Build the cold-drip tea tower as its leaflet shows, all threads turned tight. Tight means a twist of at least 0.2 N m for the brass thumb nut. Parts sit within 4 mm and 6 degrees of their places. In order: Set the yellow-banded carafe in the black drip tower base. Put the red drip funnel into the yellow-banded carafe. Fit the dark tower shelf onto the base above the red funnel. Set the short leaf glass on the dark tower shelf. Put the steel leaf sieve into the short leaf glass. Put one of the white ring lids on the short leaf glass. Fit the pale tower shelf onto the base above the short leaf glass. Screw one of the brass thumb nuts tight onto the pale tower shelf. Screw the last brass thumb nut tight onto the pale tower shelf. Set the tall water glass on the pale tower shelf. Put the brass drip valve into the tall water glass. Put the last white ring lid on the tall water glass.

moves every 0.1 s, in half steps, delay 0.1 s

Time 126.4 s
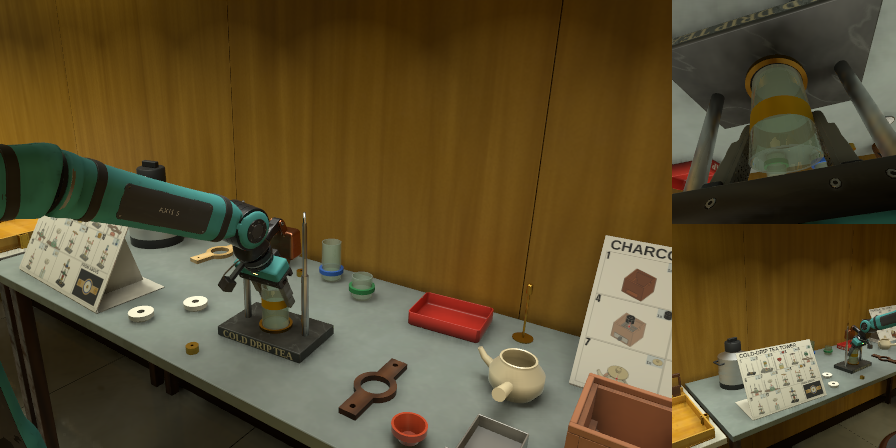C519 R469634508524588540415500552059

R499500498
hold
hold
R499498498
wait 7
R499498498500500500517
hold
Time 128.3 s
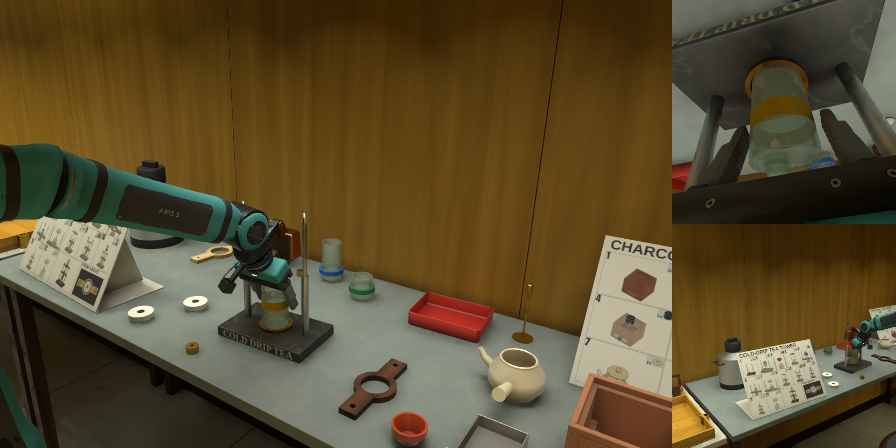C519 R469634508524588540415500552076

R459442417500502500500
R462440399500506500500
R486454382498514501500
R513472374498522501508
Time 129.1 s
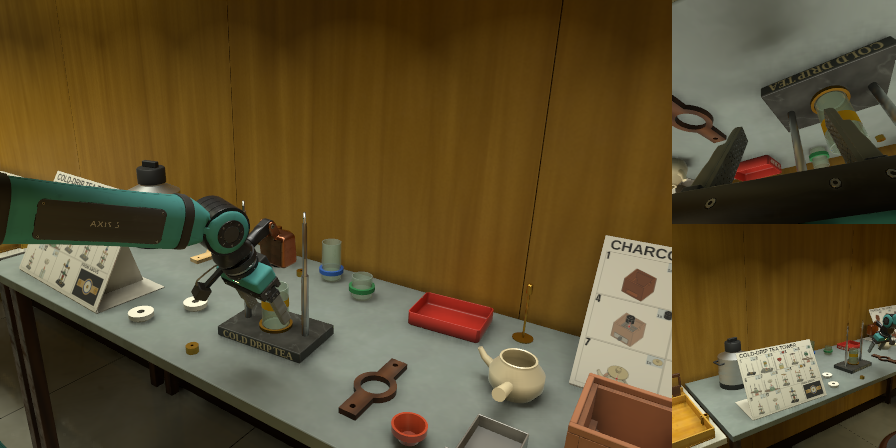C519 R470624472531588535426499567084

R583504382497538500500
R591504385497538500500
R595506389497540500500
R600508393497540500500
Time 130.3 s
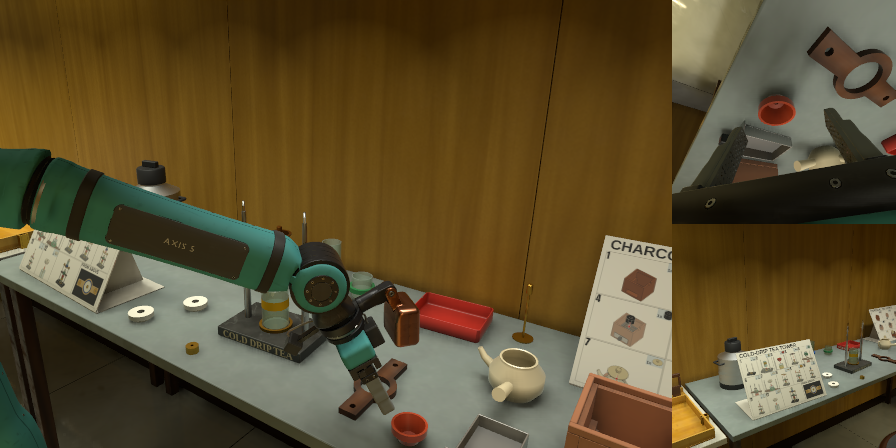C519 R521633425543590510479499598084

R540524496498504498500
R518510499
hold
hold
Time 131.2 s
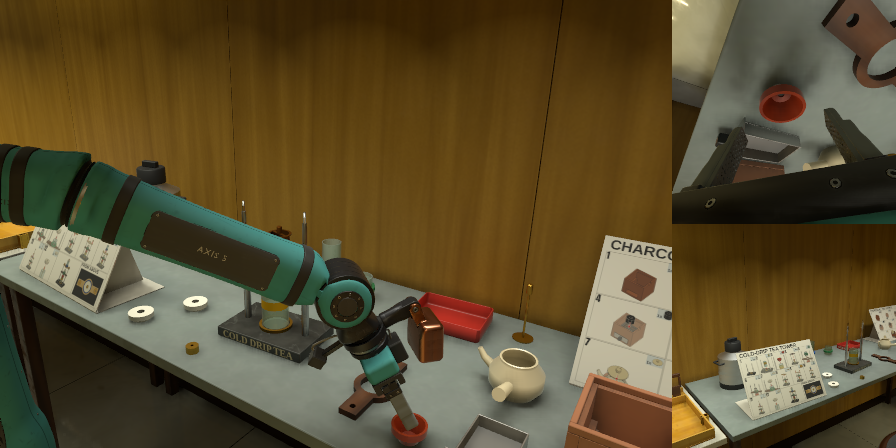C519 R528639424544590508482500598084

R524550504
R518538503
R512526502
hold
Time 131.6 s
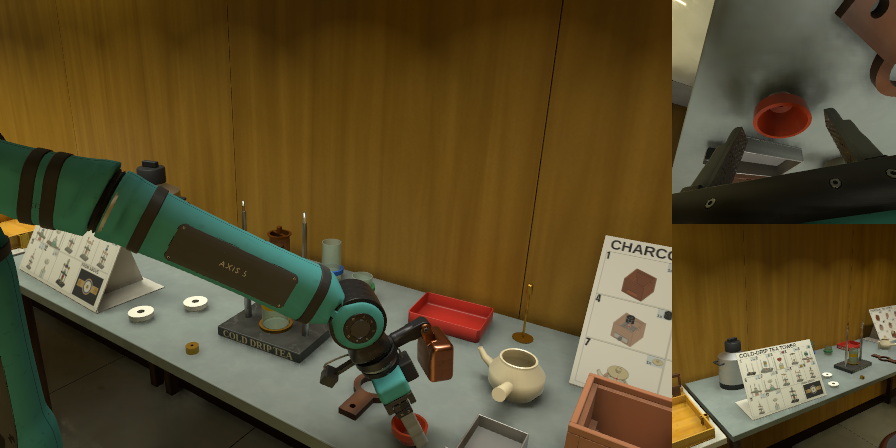C519 R533647425544590508482500598084

hold
R498500498
R498498498500500500460
R498498500500500500460
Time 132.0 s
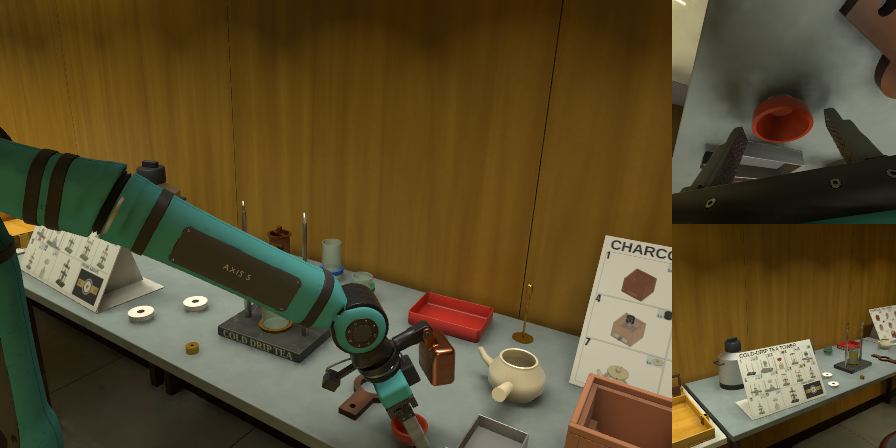C519 R533649425544590508482500598084

R498498500500500500460
R498498500500500500460
R498498500500500500490
R498498500500500500490
R498498500500500500490
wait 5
R490464498
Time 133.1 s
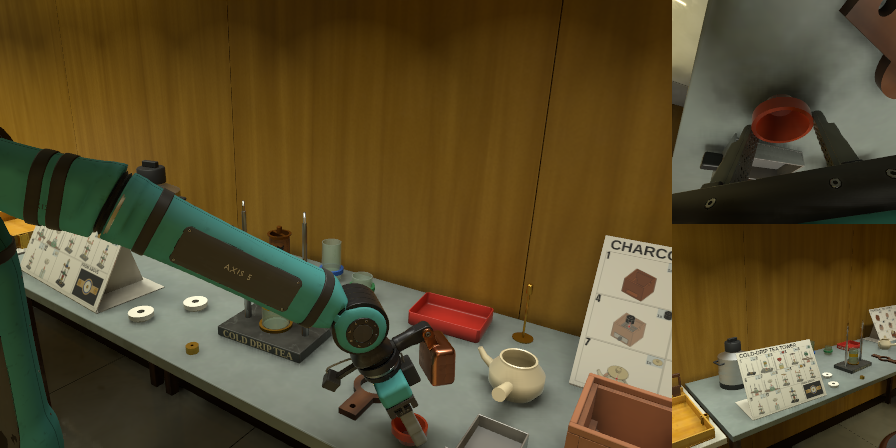C519 R533649425543590508482500598059

R478430498
R455402510500494500500
R434398529500488500500
R417408549500480500500
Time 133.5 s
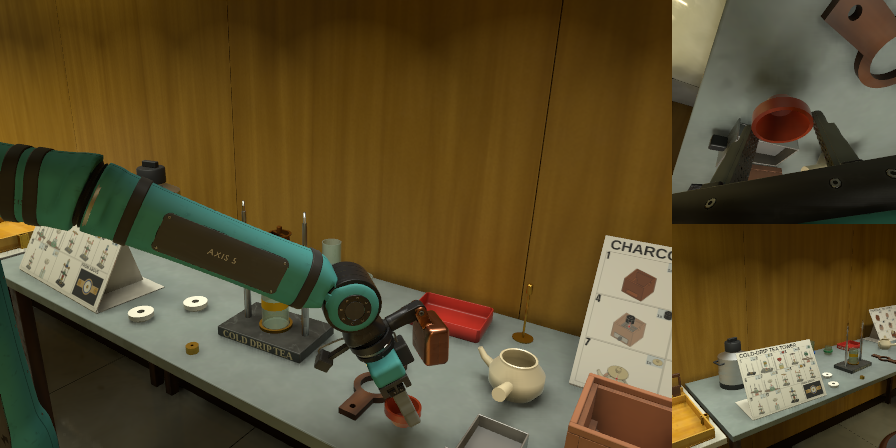C519 R529638426543590509480500598059

R405420562500476500500
R399432570500472500500
R393440576502470501500
R390448578502466501500
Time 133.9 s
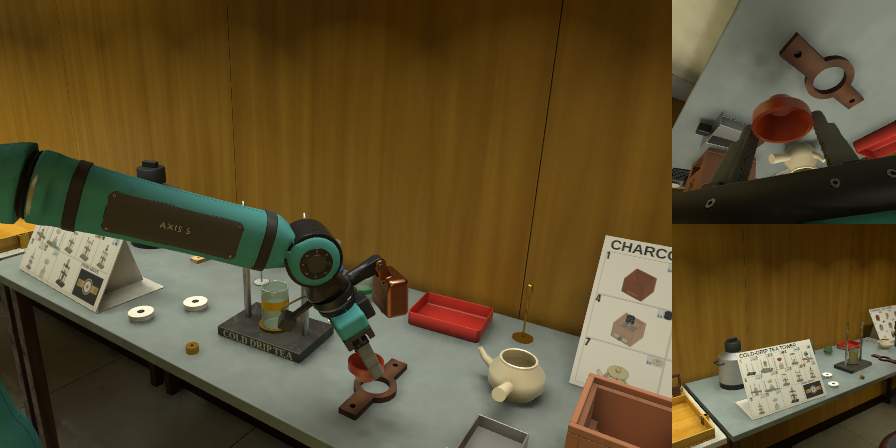C519 R513624436542590514467501594059

R389452580502462501500
R387460580502458501500
R387466582501456503500
R388470585501456503500
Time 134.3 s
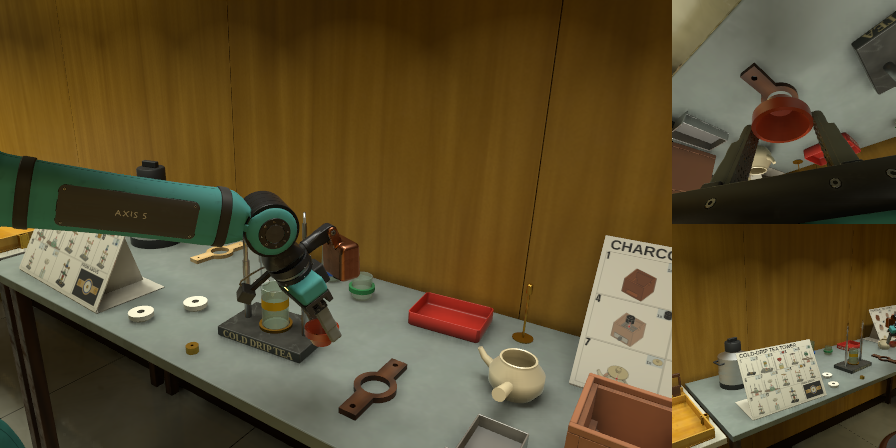C519 R494617450538589523447501585059

R391472590501456503500
R394470595502460501500
R401470600502462501500
R410472608501468501500
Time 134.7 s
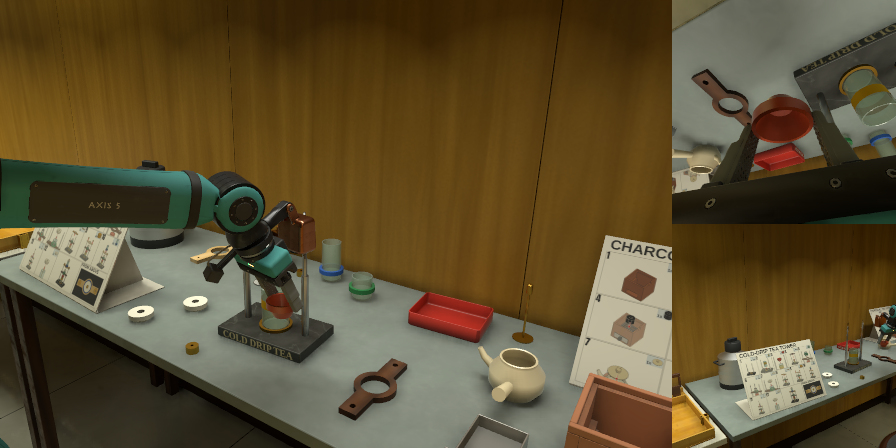C519 R476612466531590531428501569059

R424476615501470501500
R450490624503476503500
R475508629502480503500
R505526626501486502500
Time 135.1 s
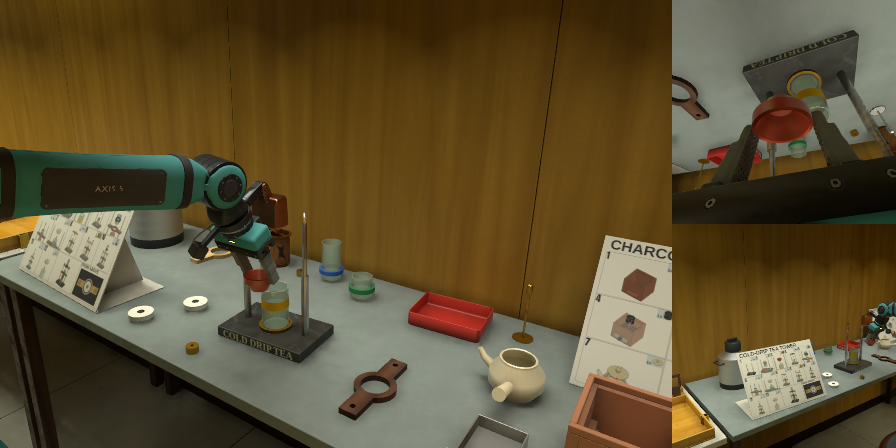C519 R464608486525590536417501556059

R523536614
R529536591503496501500
R526530564
R518518536
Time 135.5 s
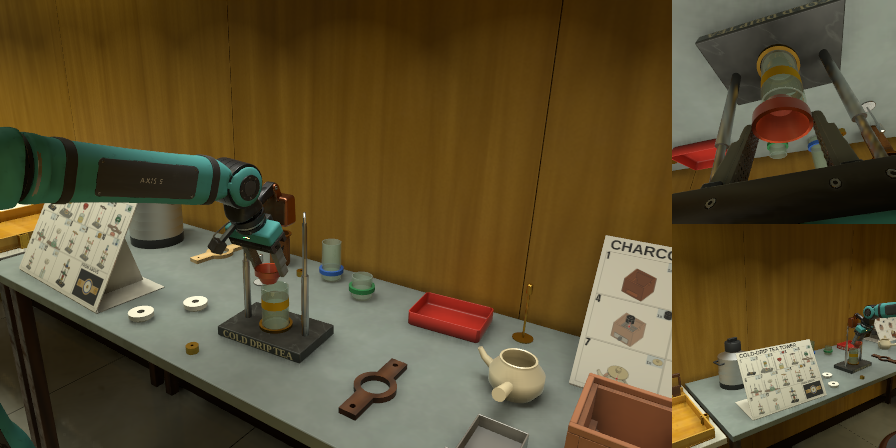C519 R467614504523590537415500552059

hold
hold
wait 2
R501500497
R501504497
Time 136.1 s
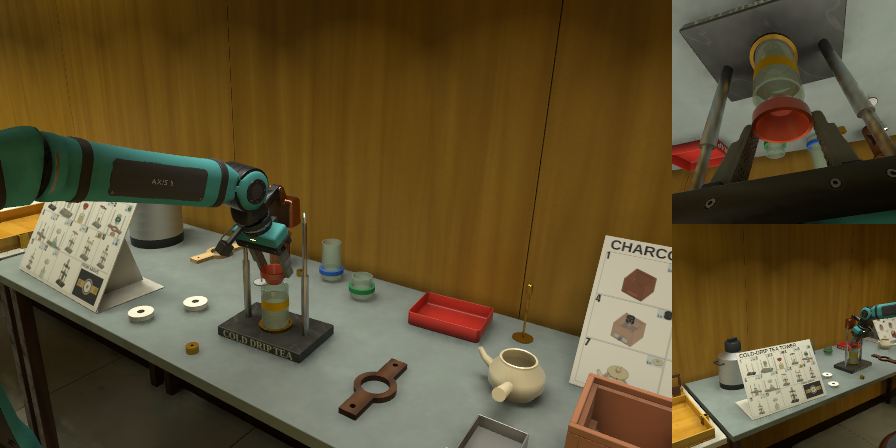C519 R469616508523590538415500552059

R501510497
R500512500
R500512500
R499512498
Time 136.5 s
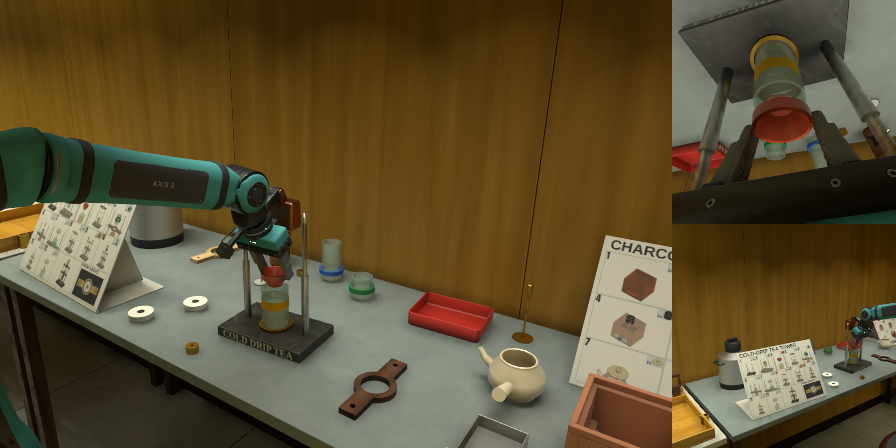C519 R469618508523590538415500552059

R499512498
R499512498
R499512498
R499512498
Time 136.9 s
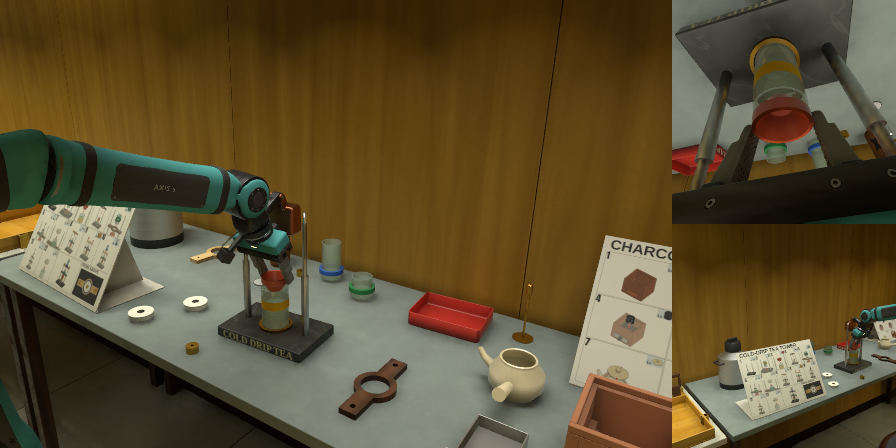C519 R469620508523590538415500552059

R499510498
R499510498
R499508498
hold
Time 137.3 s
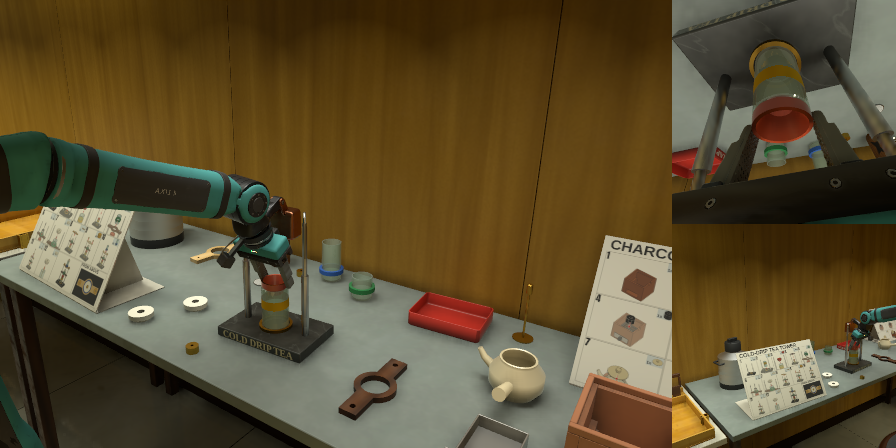C519 R469622508523590538415500552059

hold
R499502498499500498517
hold
hold
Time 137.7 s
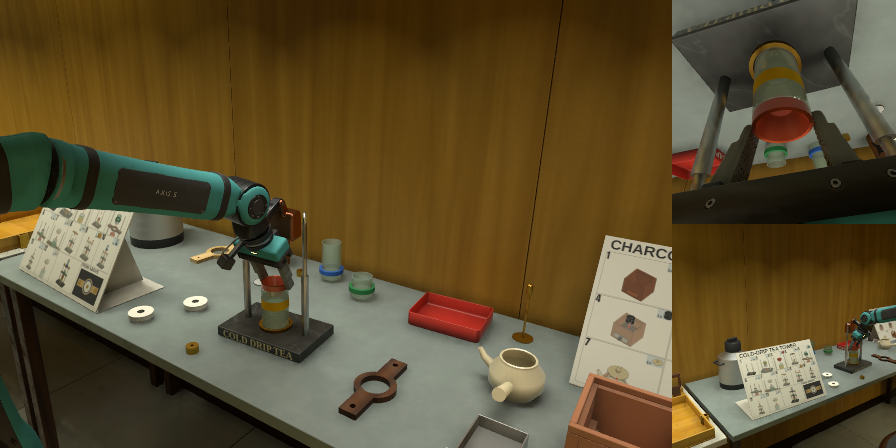C519 R469623508523590538415500552065

hold
hold
hold
R485478476
R473460451
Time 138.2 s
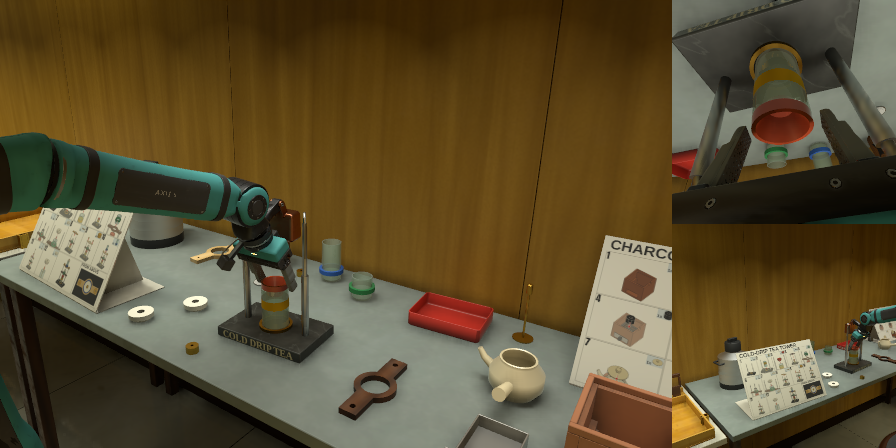C519 R469624508523590537415501552076

R460440426
R459436410498504501500
R479446396494514506500
R501462384489524509528
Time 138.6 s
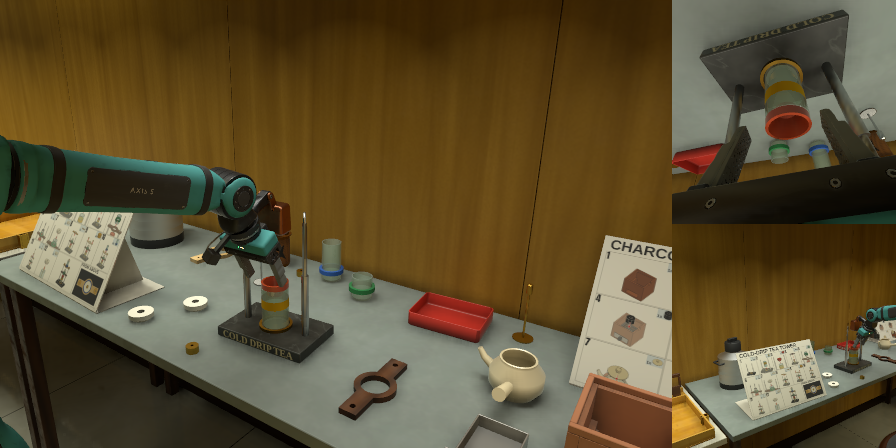C519 R463616497524590537415501552076

R529482383484532513500
R548494388480536514500
R572502401479536516500
R590508414479534518500
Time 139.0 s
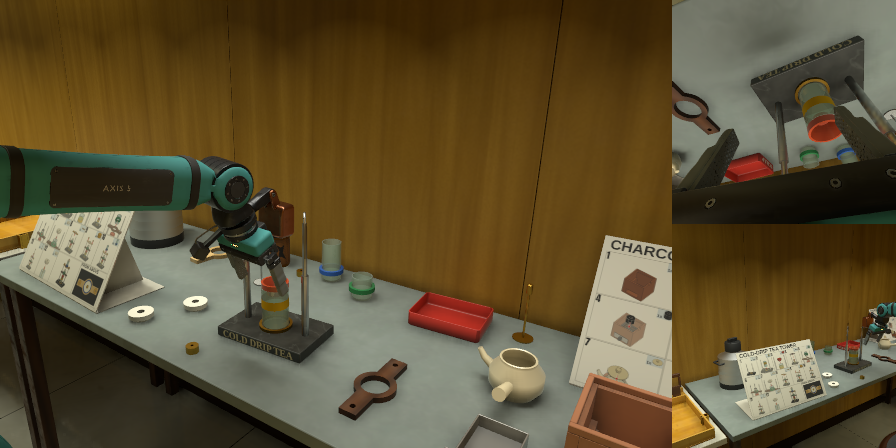C519 R466611478523594527424499566104

R606514431480532519500
R616520447482530519500
R616530457484532518500
R611538465486536517500
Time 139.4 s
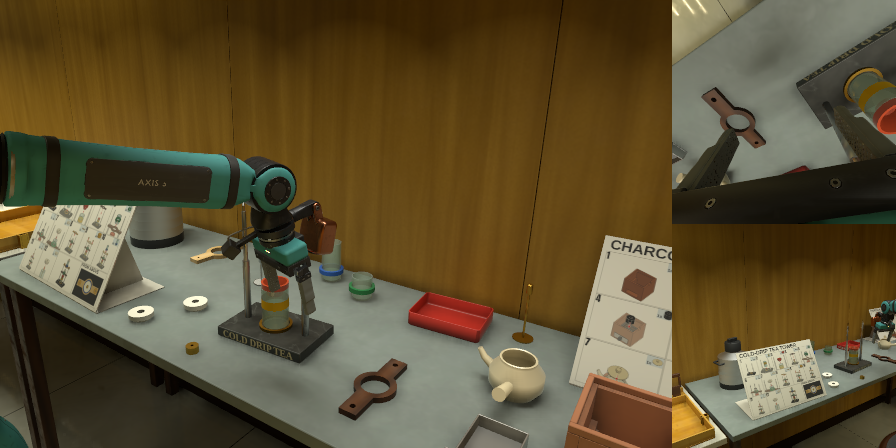C519 R483613465516598513439499579104

R602544469490540515500
R597548473492542514500
R592558477493542512500
R591568480494540513500
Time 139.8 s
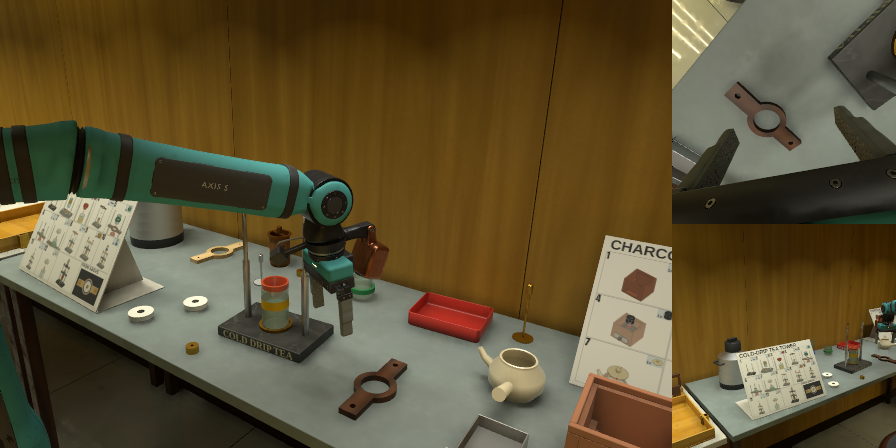C519 R501620460507600504458499591104

R580580486494532510500
R568584490496524507500
R549576496497516503500
R531560499
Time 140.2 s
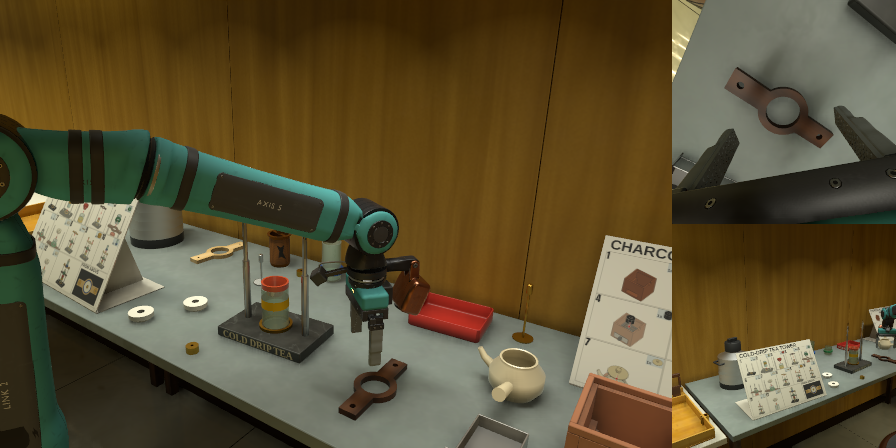C519 R516633457501600500477500597104

R515534499
R504514499
hold
hold
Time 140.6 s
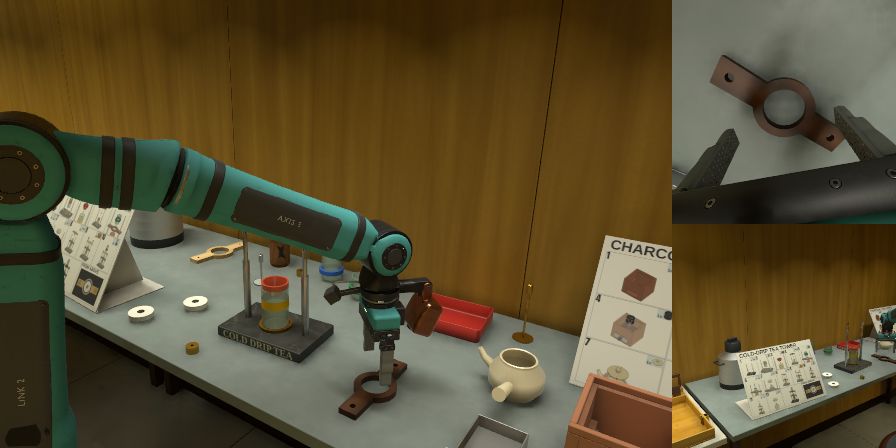C519 R520641457500600500481500598104

R498520500
R498542500
R498558500
R498556500
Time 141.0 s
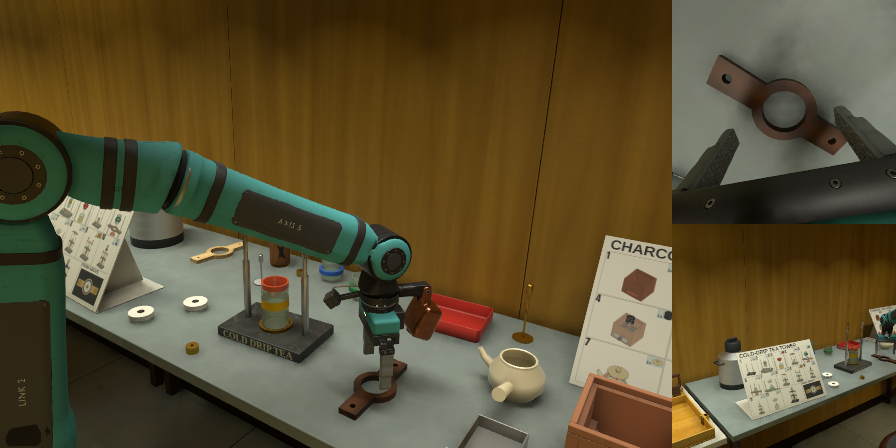C519 R520643457500600500481500598104

R496544499
R496528499
R496514499
hold
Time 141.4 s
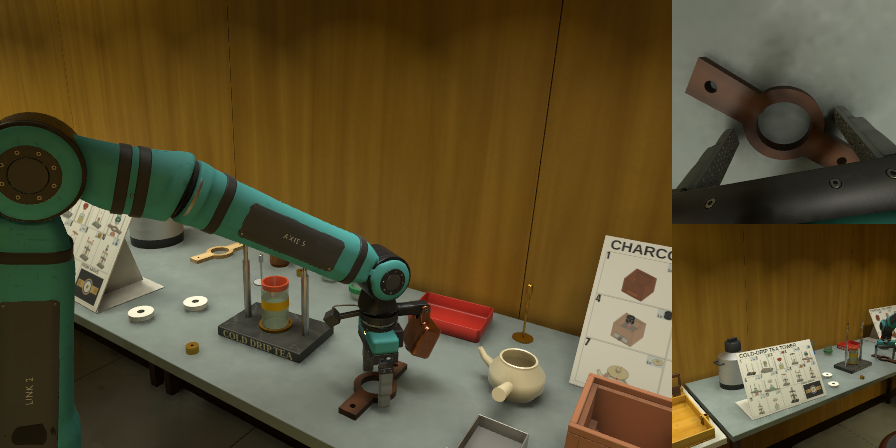C519 R520653457500600500481500598104

hold
hold
R498498500500500500460
R498498500500500500460
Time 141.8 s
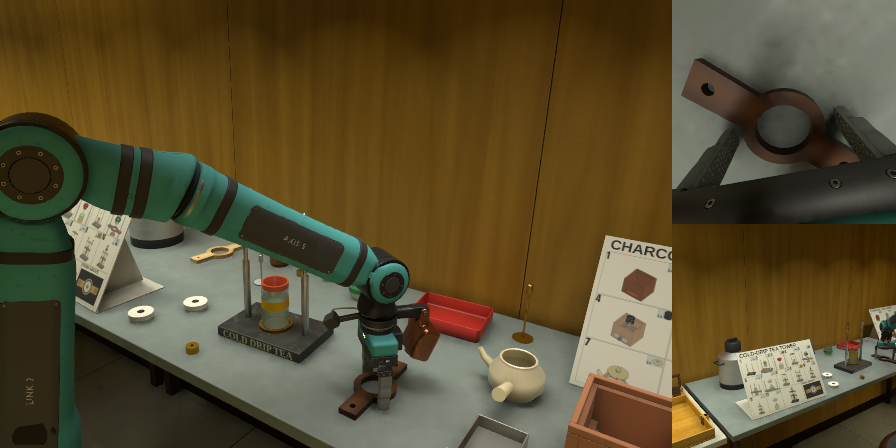C519 R520654457500600500481500598104

R498498498500500500460
R498498498500500500460
R498498498500500500490
R498498500500500500490
R498498500500500500490
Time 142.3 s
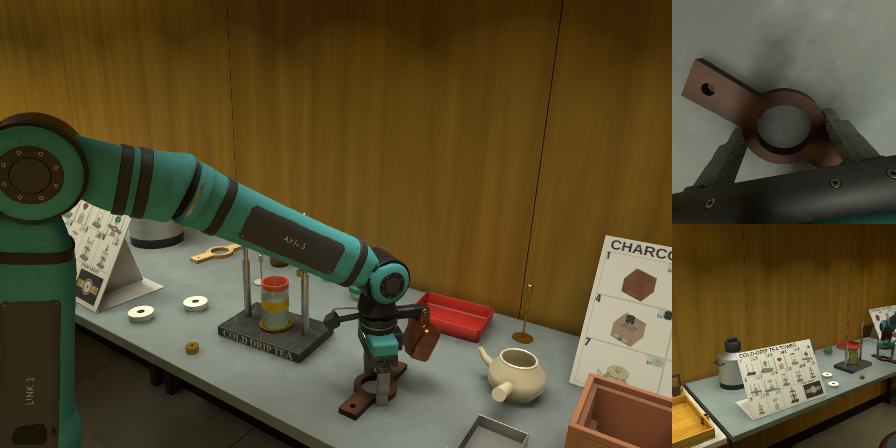C519 R520654457500600500481500598081

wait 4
R498462500
R496424501
R492388509500488500500
R488372520500476500500
R485370532500464500500
